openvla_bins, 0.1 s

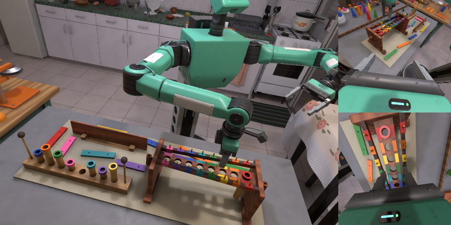R 190 164 748, -9 79 60, -21 57 -79, 50. L 554 -35 893, -81 58 7, -36 -59 72, 110. Base. Camera 811, 10 -79 -60

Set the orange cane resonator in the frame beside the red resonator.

108 125 129 128 128 128 115 128 128 128 128 128 128 255 128 128 128
